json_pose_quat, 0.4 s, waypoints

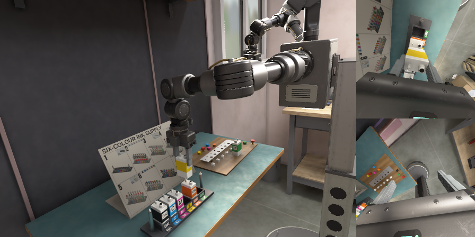R 420 -280 431, 0 0 -100, -42 -91 0, 110. L 363 606 205, 0 -1 -100, -100 6 0, 51. Base. Camera -133 1209 606, 61 -74 -28, -78 -61 -10
{"right": {"position": [0.420, -0.280, 0.431], "rotation": [0.002, 0.976, -0.216, 0.001], "gripper": 0.110}, "left": {"position": [0.363, 0.606, 0.205], "rotation": [0.006, 0.685, -0.729, 0.005], "gripper": 0.051}, "base": [0.000, 0.000, 0.000]}

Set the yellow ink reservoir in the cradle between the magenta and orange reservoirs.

{"left": {"position": [0.366, 0.629, 0.153], "rotation": [0.001, 0.681, -0.732, 0.001], "gripper": 0.041}, "base": [0.000, 0.000, 0.001]}
